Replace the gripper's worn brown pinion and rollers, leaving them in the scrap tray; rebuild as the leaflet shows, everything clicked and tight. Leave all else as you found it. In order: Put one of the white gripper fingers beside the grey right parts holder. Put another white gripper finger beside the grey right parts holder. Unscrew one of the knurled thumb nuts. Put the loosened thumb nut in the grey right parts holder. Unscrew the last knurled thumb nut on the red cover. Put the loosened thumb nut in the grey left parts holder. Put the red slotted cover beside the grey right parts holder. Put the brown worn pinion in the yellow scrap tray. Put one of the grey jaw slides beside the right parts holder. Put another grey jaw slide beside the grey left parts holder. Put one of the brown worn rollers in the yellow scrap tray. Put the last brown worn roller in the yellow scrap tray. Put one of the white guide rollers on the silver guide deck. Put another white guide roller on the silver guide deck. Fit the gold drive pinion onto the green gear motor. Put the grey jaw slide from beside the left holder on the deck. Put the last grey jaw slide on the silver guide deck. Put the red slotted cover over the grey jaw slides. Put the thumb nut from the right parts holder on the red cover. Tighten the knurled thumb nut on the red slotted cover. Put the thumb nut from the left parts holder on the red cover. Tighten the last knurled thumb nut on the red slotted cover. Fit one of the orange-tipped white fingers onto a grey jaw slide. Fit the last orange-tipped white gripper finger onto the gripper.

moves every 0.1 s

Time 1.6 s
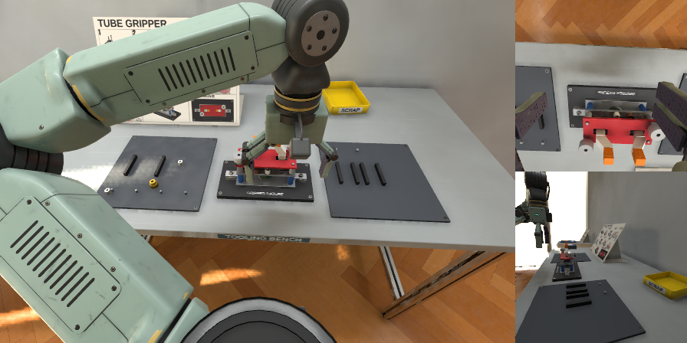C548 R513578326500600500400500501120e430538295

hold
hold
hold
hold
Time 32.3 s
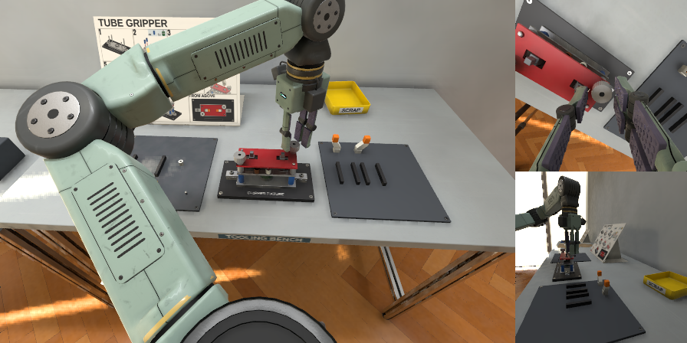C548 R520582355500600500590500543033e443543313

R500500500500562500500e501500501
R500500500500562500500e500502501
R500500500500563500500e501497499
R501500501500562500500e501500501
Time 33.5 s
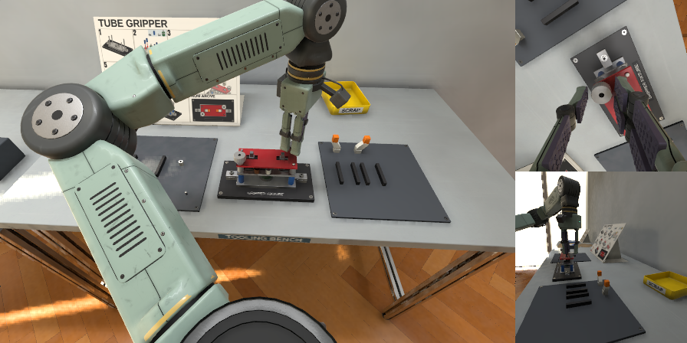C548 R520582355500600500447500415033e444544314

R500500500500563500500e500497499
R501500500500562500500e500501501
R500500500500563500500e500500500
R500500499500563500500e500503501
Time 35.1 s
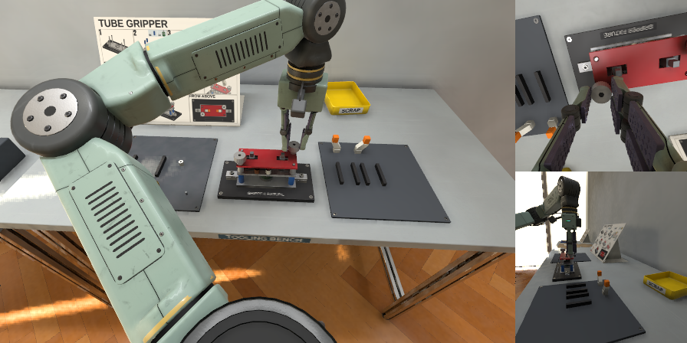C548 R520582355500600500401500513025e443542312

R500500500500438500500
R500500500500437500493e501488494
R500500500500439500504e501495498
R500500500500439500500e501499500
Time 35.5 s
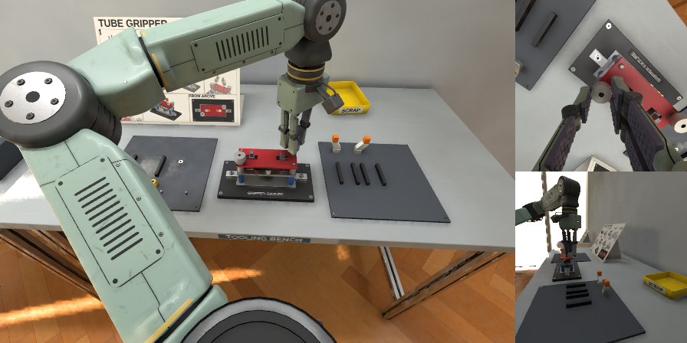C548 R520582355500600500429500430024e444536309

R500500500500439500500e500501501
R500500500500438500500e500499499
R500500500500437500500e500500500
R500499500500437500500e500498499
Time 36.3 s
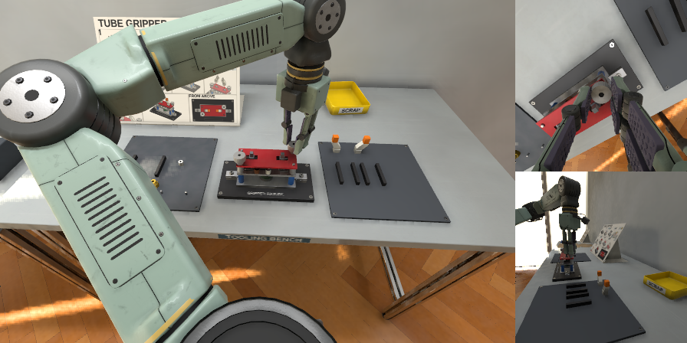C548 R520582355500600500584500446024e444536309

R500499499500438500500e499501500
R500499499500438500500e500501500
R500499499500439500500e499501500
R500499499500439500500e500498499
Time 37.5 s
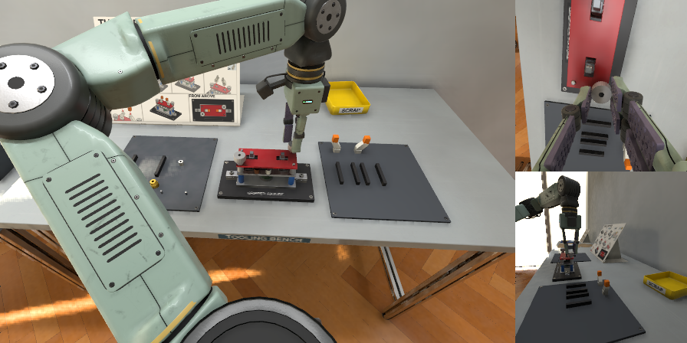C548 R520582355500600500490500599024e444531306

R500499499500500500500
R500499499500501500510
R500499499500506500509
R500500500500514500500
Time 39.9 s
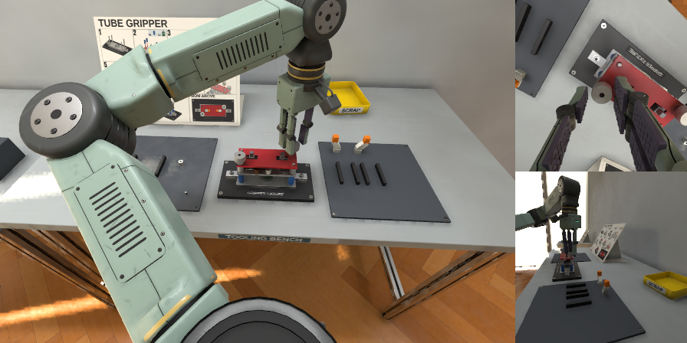C548 R520582355500600500415500447033e444544313

R500500499500562500500e500498499
R501501500500562500500e501503502
R500500500500562500500e501499500
R500500500500559500500e501503502
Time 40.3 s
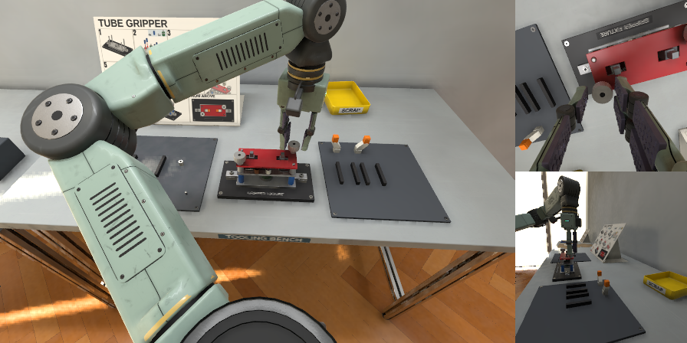C548 R520582355500600500410500543033e443544314

R499500500500536500500
R500500500500515500500
hold
hold
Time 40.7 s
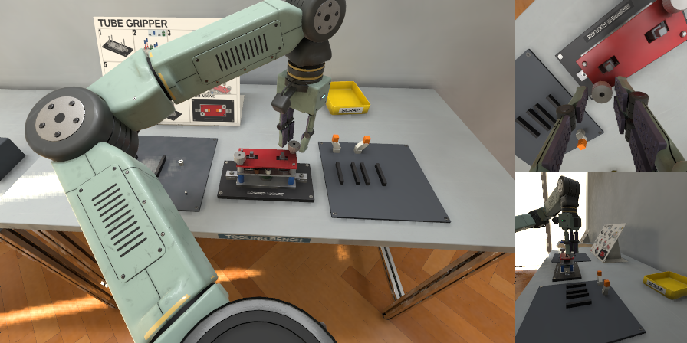C548 R520582355500600500422500562033e443546314

R500500500500494501486
R500501500500486500500
R500500500500467500500
R500500500500449500500
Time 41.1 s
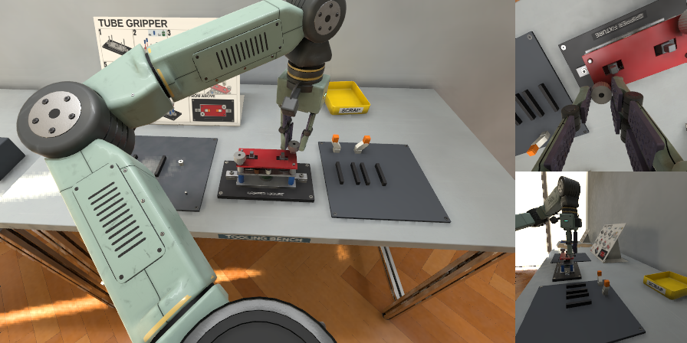C548 R520582355500600500406500533025e443543313

R500499500500439500500
R500499500500438500500
R500499500500437500493e501487494
R500499500500437500504e500498499
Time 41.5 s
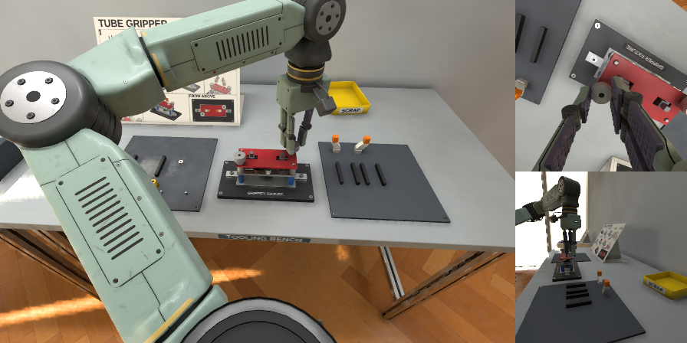C548 R520582355500600500415500447024e444536309

R500499500500438500500e500498499
R500499500500438500500e500500500
R500499500500437500500e500498499
R500499500500437500500e500501500
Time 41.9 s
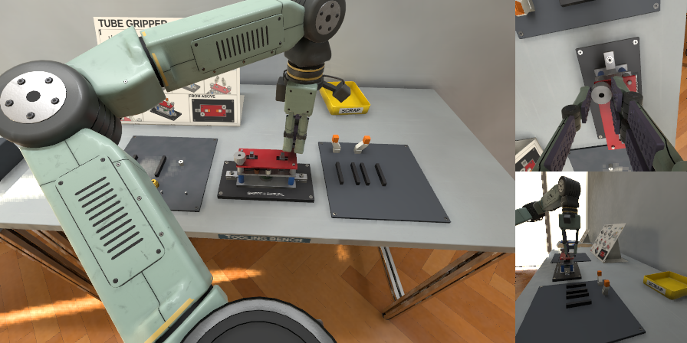C548 R520582355500600500477500403024e444536309

R500499500500437500500e499500499
R500499500500438500500e500499499
R500499499500439500500e500500500
R500499499500437500500e500497498
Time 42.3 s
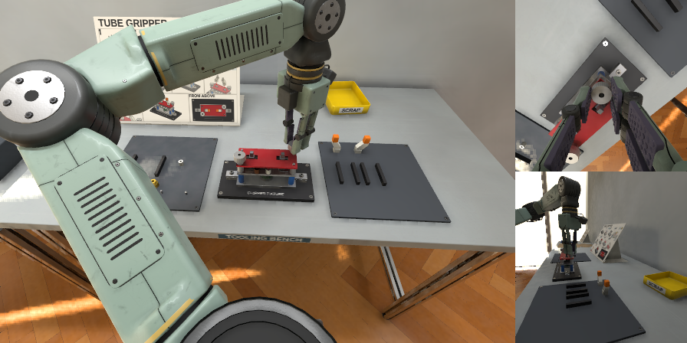C548 R520582355500600500570500429024e444536309

R500499499500438500500e500500500
R500499499500438500500e500503502
R500499499500438500500e500500500
R500499499500437500500e500501501
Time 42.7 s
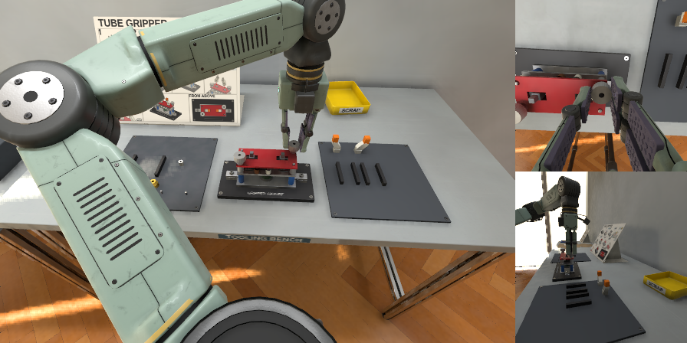C548 R520582355500600500599500511024e443536309

R500499499500437500500e501498499
R500499499500438500500e500500500
R500499499500437500500e501499500
R500499499500438500500e501498500
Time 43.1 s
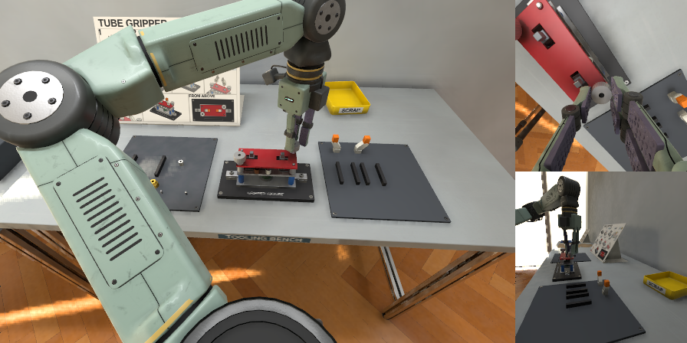C548 R520582355500600500553500584024e443536309

R501499499500438500500
R501499499500442500500e502494498
R500499499500463500500e500503502
hold
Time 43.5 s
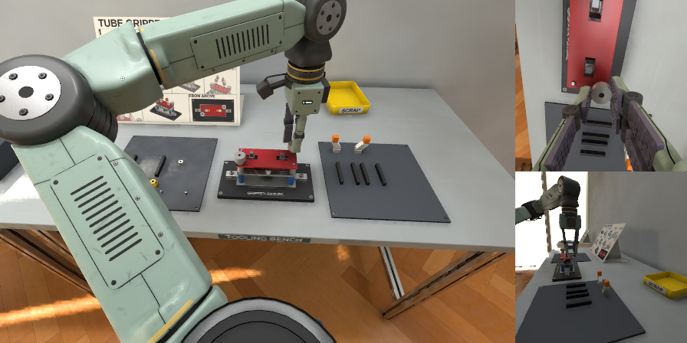C548 R520582355500600500490500599024e444534308

hold
hold
R500499499500505500510
R500499499500514500509
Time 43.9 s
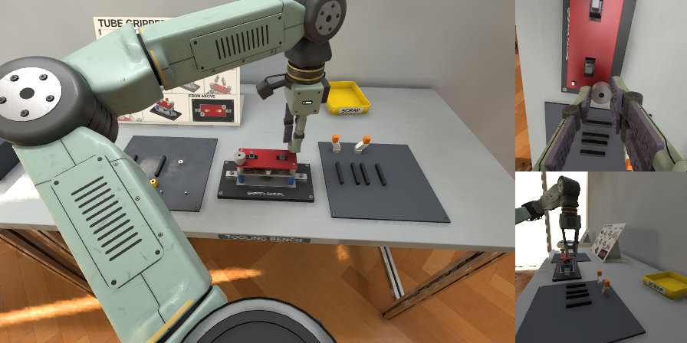C548 R520582355500600500494500600025e444534308

R500499499499534500500
R500500500499551500500
R500500501500560500500e499526513
R499500501500563500500e500522511
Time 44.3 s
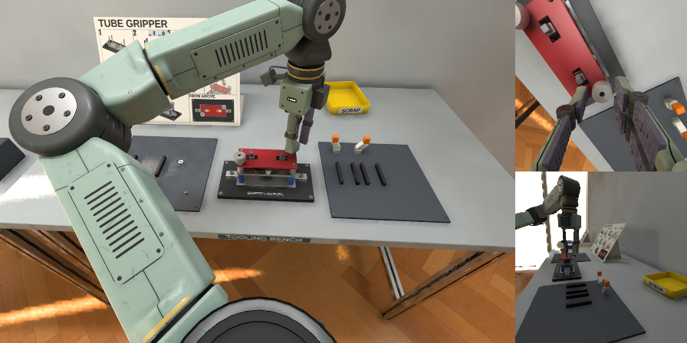C548 R520582355500600500562500578033e443542312

R500500501500562500500e500508504
R500500501500563500500e500498499
R500500500500562500500e501499500
R500500500500561500500e500500500
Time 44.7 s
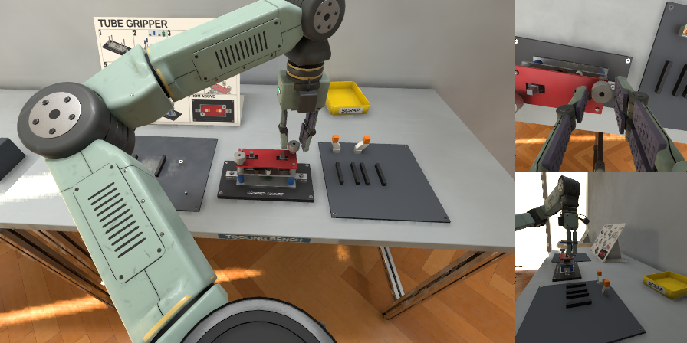C548 R520582355500600500599500511033e443544313

R500500500500562500500e500502501
R500500500500562500500e500497499
R501500500500561500500e500502501
R500500501500562500500e500499499
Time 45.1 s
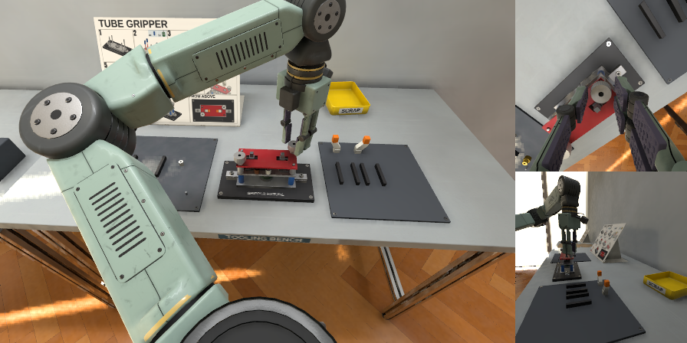C548 R520582355500600500562500422033e443544313

R500500501500562500500e500503501
R500500500500561500500e500499500
R501500500500563500500e500501501
R500500500500563500500e500498499
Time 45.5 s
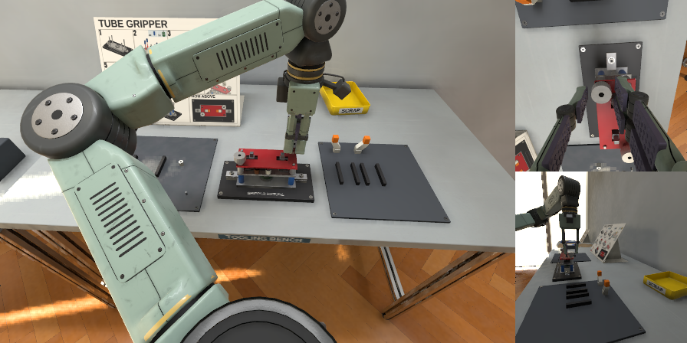C548 R520582355500600500478500402033e444544314

R501500500500561500500e500502501
R500500500500562500500e500499499
R501500499500563500500e500498499
R500500499500563500500e500499499
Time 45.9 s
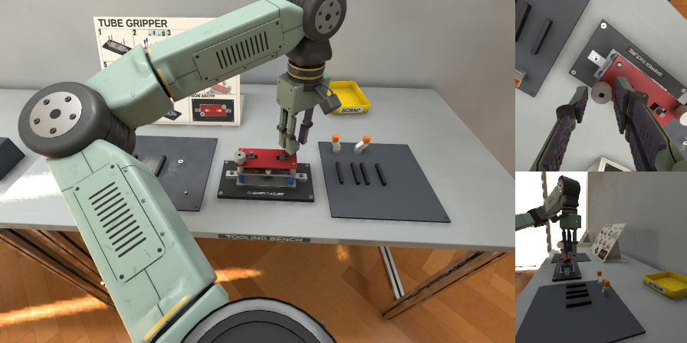C548 R520582355500600500410500457033e443544313

R500500500500562500500e501500501
R500500500500561500500e500502501
R500500500500561500500e500501501
R500500499500558500500e501499500
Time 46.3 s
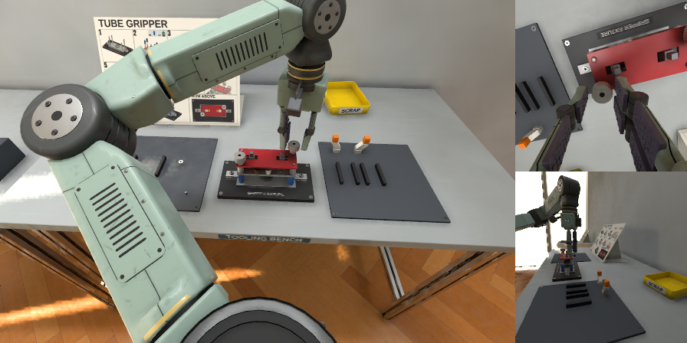C548 R520582355500600500409500542033e443545314

R500500500500537501500
R500500500500515500500
R500500500500503500500
hold
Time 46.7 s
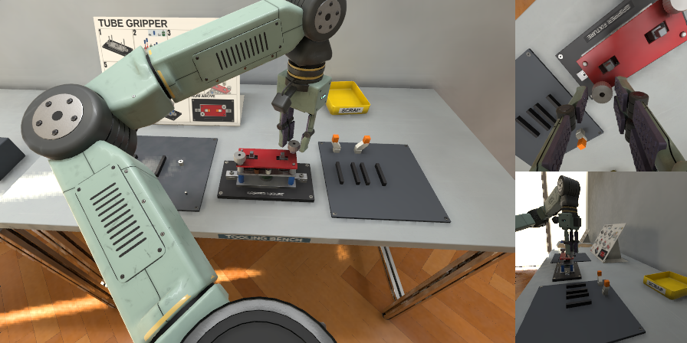C548 R520582355500600500422500562033e443545314

R500500500500499500484
R500500500500494500500
R500500500500486500500
R500500500500467500500
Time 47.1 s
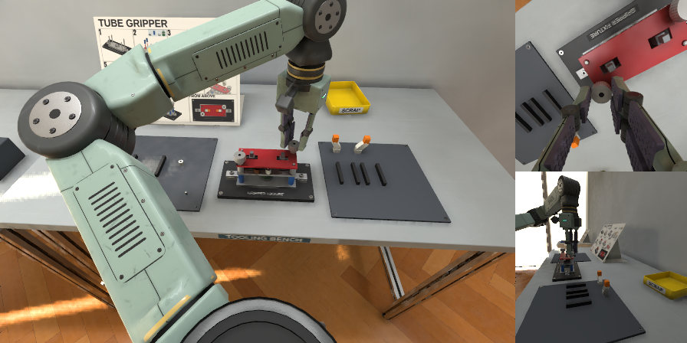C548 R520582355500600500413500550025e443544313

R500500500500449500500e501478490
R500500500500440500500
R500500500500438500500e501488494
R500500500500437500490e501494497
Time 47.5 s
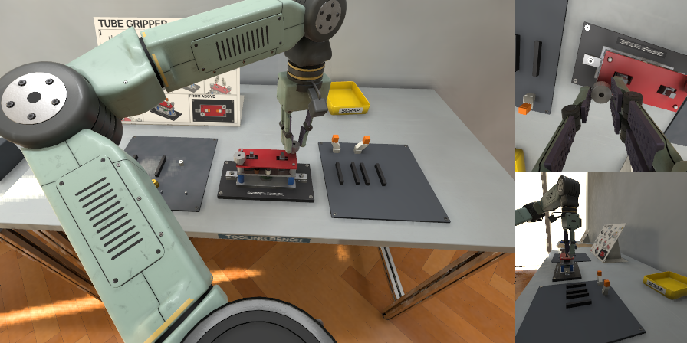C548 R520582355500600500406500467024e444536310

R500500500500438500500e501499500
R500500500500438500500e500500500
R500500500500437500500e500500500
R500500500500437500500e499501500
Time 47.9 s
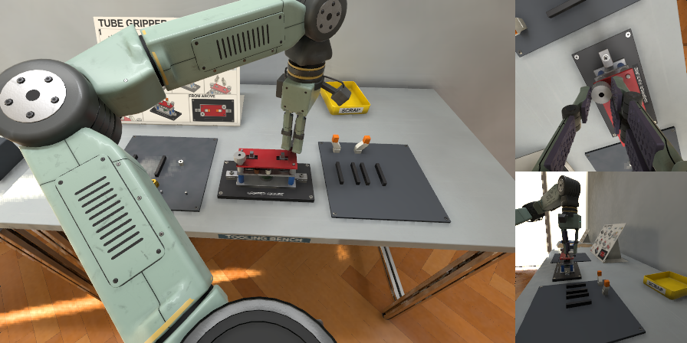C548 R520582355500600500468500405024e444536309

R500500500500437500500e499498498
R500500500500439500500e500500500
R500500500500438500500e499499499
R500499499500437500500e499500499
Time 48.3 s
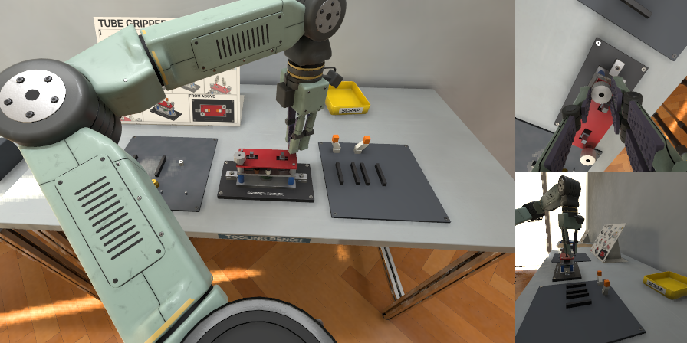C548 R520582355500600500553500415024e444535309

R500499499501437500500e499504501
R500499499500438500500e499501500
R500499499500438500500e500500500
R500498499500438500500e500499499
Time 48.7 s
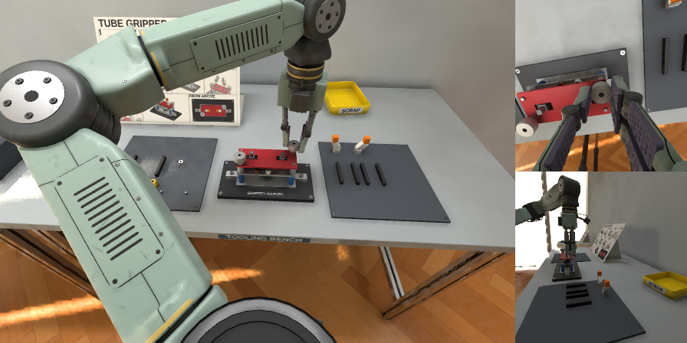C548 R520581355500600500599500488024e444535309

R500498499500437500500e500498499
R500498499500437500500e500499500
R500499499500438500500e501497499
R500499500500438500500e501500500
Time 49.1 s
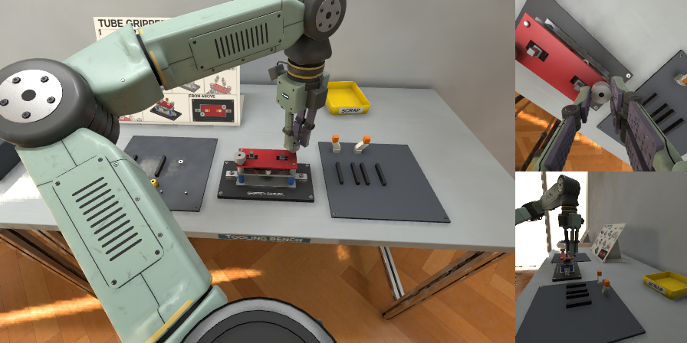C548 R520581355500600500570500571024e444535309

R500499500500437500500e501498500
R501499500500438500500e501498500
R500499500500442500500
R500500500500462500500
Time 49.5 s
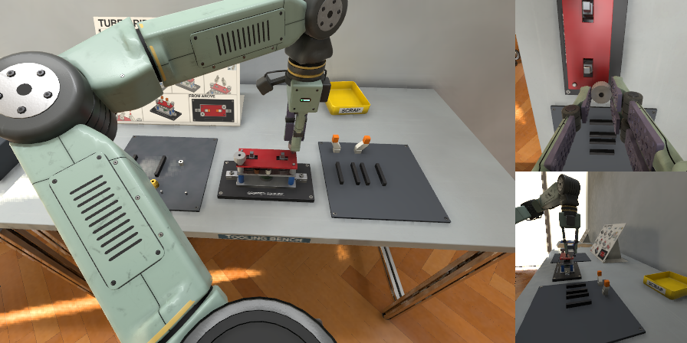C548 R520581355500600500502500600024e444533308

R500499500500485500500e501496498
hold
hold
R500493500
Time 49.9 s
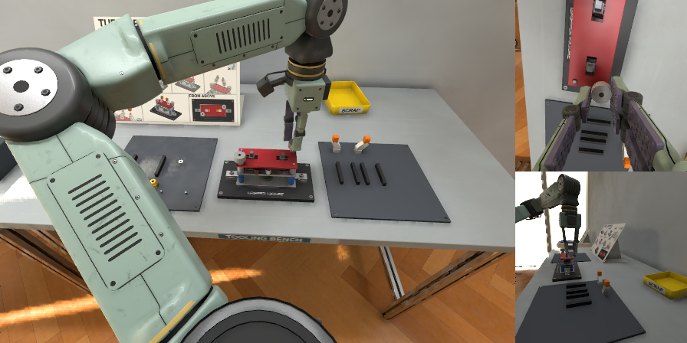C548 R520580355500600500489500599024e444532307

R501488499500503500500
R507489495500519500500
R513495491500537500500
R517503488500550500500
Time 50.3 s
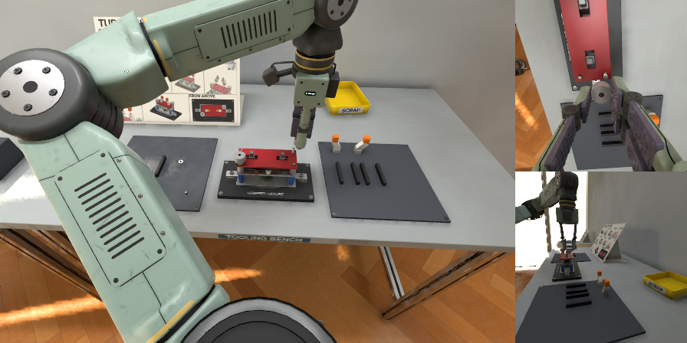C548 R524577352500600500524500597024e446533309

R518510487500555500500e506525520
R519514487500556500500e507528521
R519515487499556500500e509527520
R519516487499557500500e509516514
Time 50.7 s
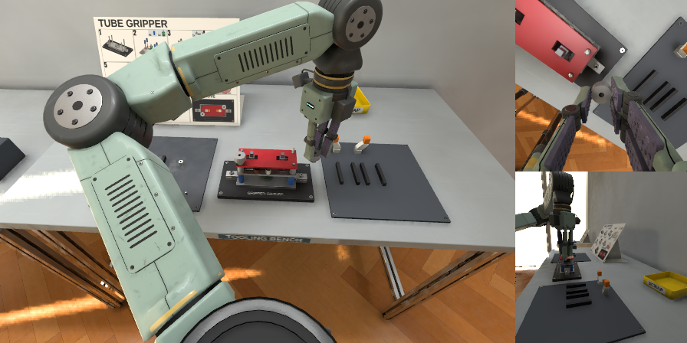C548 R532583347500600500587500549024e448543317

R519516487500557500500e509509510
R519515486500557500500e510508510
R518515487500556500500e510504508
R518515487500556500500e511508510
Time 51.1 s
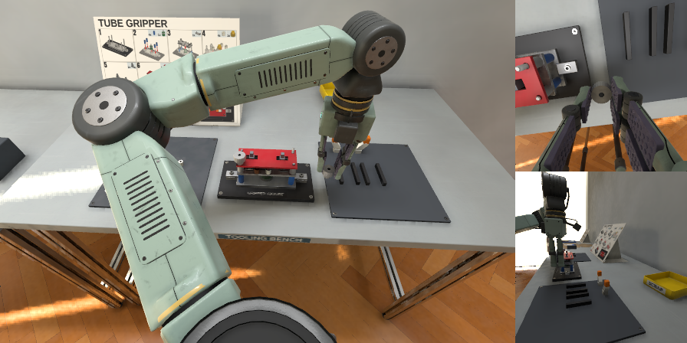C548 R539589341499600500595501469024e453546321

R518515487500556499500e511502507
R520516486499557499500e512506509
R519516487500555500500e514514512
R514519490500544500500
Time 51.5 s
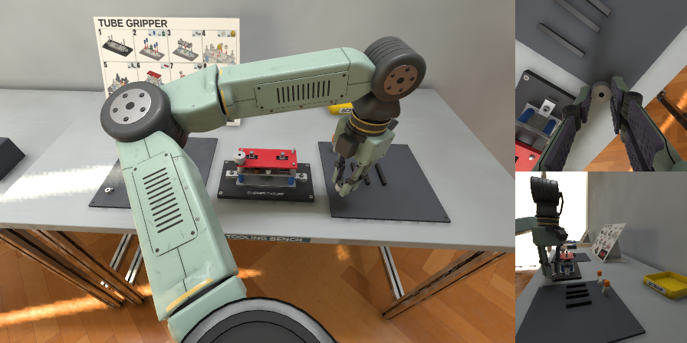C548 R546595336500600500552500415024e458550326

R509521493500530500500
R505517496500515499500
R502510499500505499500
R500505500
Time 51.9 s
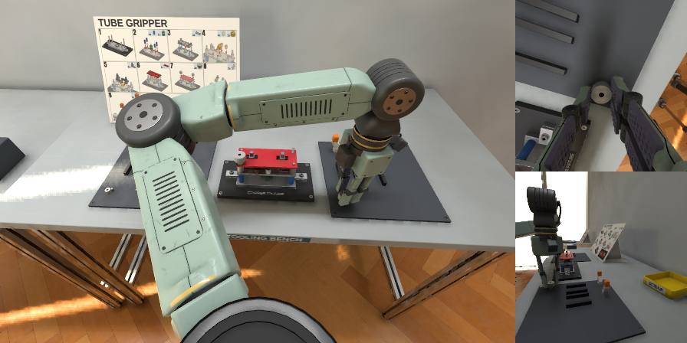C548 R549602334500600500526500403024e460556328

hold
hold
R500501500500500500512
hold
hold
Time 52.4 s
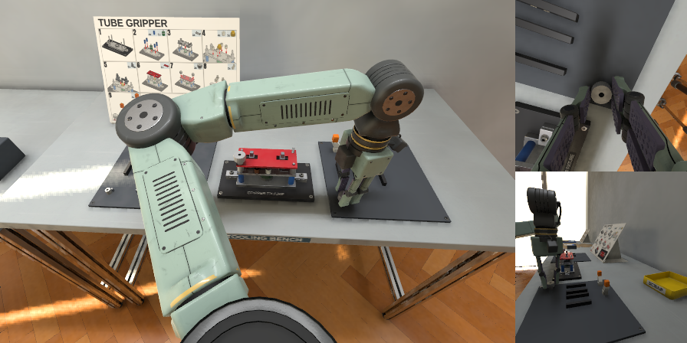C548 R549602334500600500526500403030e460556328

hold
hold
hold
R500495500
R499488500500501500500e501490498
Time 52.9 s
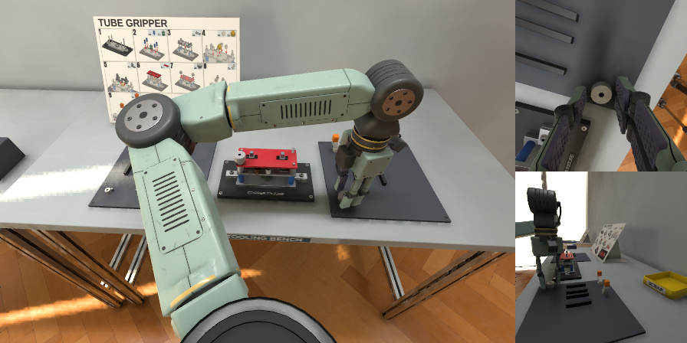C548 R549602334500600500526500403036e460556328

R491480502500510500500e493479491
R478473505500524500500e482480485
R465468507500538500500e473482478
R457467509500548500500e470496479
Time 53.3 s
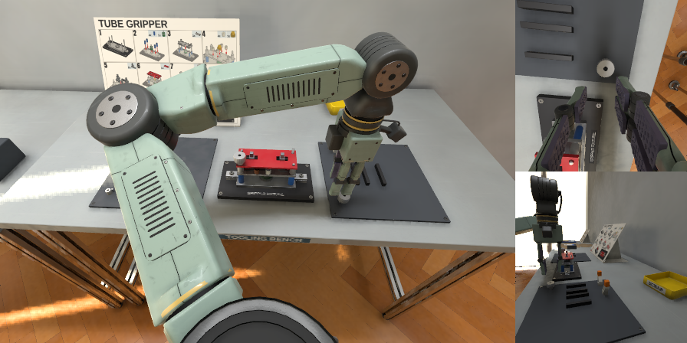C548 R541592336500600500495500400036e453548322

R454471509500552501500e469498477
R454479509499551501500e470498476
R453483509500552501500e471498474
R454486509500551500500e474501475
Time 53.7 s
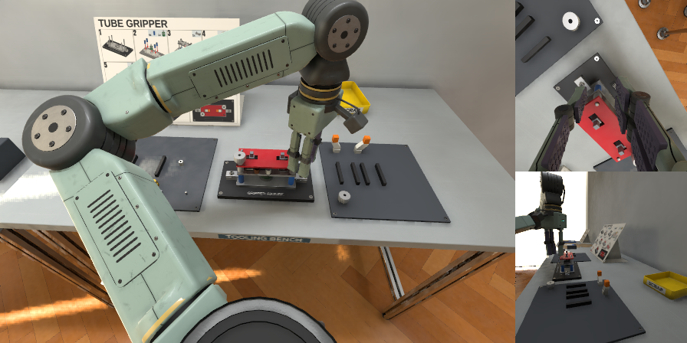C548 R522581340500600500429500430036e440548312

R454487510500552501500e475502475
R455488509500551501500e478500475
R455489509500551501500e480493472
R456489509500550501500e482480464
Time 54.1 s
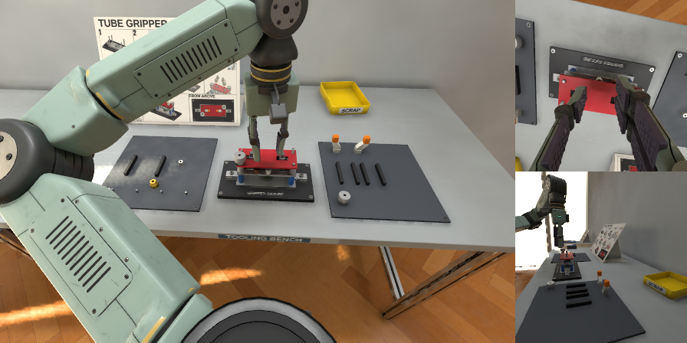C548 R502576344501600500400501497036e430548301

R461492508500545501500e486481468
R473499505500531501500e491493481
R485505503500517500500e494500490
R494506501500507500500e497500495
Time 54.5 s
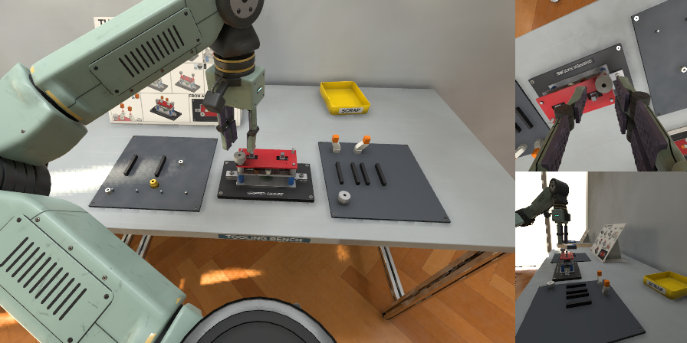C548 R491575346500600500409500541036e425544291

R499502500
hold
hold
R500507501500506500500
